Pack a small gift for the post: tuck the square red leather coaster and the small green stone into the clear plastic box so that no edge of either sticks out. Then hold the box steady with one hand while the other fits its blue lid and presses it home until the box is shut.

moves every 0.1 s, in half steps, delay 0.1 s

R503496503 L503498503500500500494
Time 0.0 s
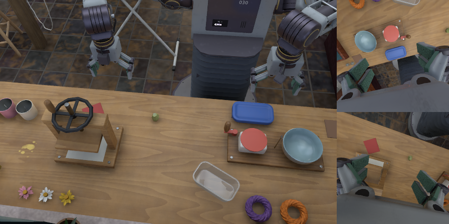C558 R449692415500600500599500489112e432646514 L576682387500600500401500512112e652640452

L496508494499494502500
L487526481498484504482
L472548465498472504500
L460566452498460505483
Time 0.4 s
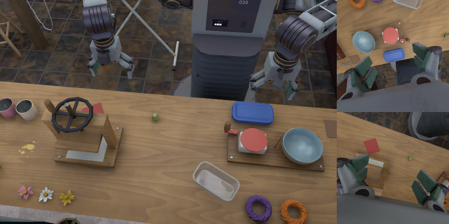C558 R449692415500600500599500489112e432646514 L574686384499600500400499504095e651641451

L453578444497454507500e453526468
L454580442494454508484e450526469
R503496503 L455578445494452508500
L455578445494452508484
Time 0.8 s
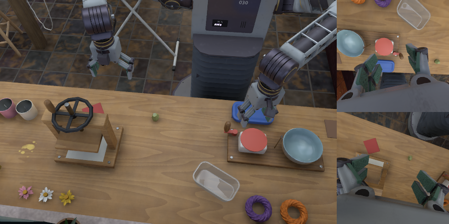C558 R449692415500600500599500489112e432646514 L563703371495600497405494470071e641646445

L454578442494454508500
L454580442493454510484
L454580442493452510500
L454578442494452508490e426556476
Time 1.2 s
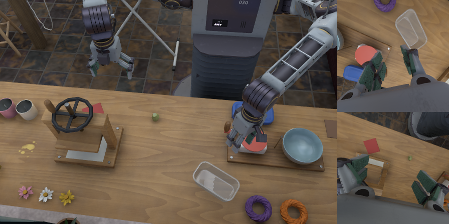C558 R449692415500600500599500489112e432646514 L553721359492599492421488439047e629655438

L458568451495458506500e433562479
L468550464495468506500e454560481
L484528477496482505500
L497508492497492503500
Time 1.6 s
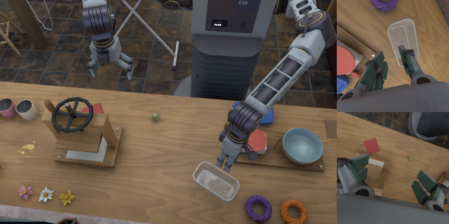C558 R448692415500600500599500489112e432646514 L544735349491599487442484420040e617667433

hold
L503496503
hold
L500506500
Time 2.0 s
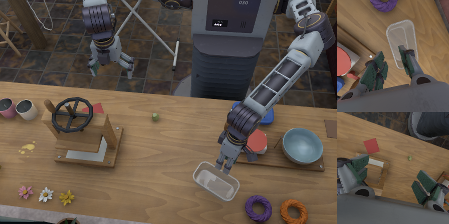C558 R449692415500600500599500489112e432646514 L544736348490598486443483419040e616668433

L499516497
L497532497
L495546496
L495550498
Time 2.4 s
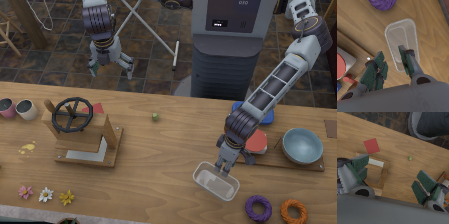C558 R449692415500600500599500489112e432646514 L543742347490599486443483419040e615671432

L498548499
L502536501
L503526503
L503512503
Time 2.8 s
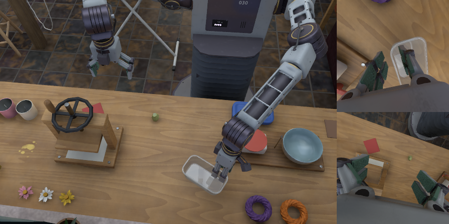C558 R449692415500600500599500489112e432646514 L542752346490598486443483419040e613676431

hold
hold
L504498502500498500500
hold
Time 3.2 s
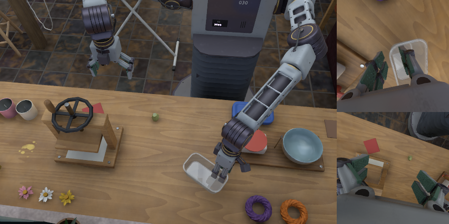C558 R449692415500600500599500489112e432646514 L542753346490598486443483419040e613677431

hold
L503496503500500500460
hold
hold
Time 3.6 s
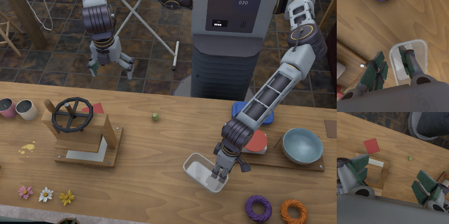C558 R449692415500600500599500489112e432646514 L542753346490598486444483419037e613677431

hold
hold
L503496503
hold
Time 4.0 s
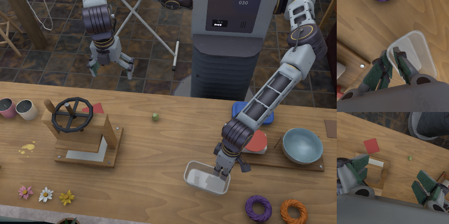C558 R449692415500600500599500489112e432646514 L542753346491599486444483419015e613677431

L503492503
L500488504
L490486513
L474488524
L456490535
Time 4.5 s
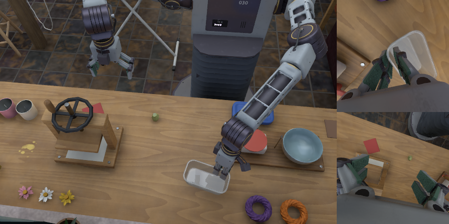C558 R449692415500600500599500489112e432646514 L541752347490599486444483419015e613676431

L443494545
L438496551
L441496553
L451496555502498501500e470488513
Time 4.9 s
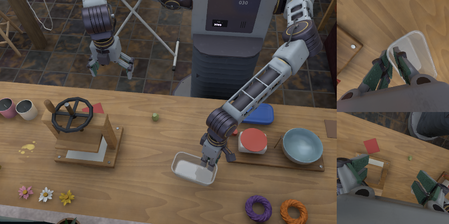C558 R449692415500600500599500489112e432646514 L529751356491599486444483419015e608674433

L462496562502496501500
L474496569503492499500
L484496576504488500500
L491496579505488498500
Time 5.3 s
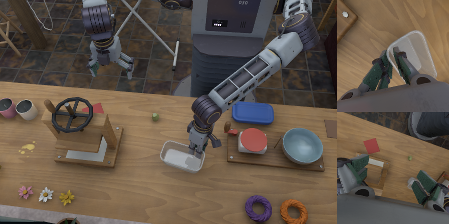C558 R449692415500600500599500489112e432646514 L520751369492599486447484417015e605668435

L493496580505488498500
L493496580507486499500
L493496580507486499500
L493498580506488496500e489476515
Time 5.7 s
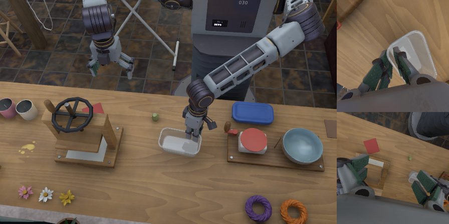C558 R449692415500600500599500489112e432646514 L518751386494599489455488412015e606661438

L493498576505488498500e486478516
L495500559505490498500e489488510
L497504542504494500500
L499506522
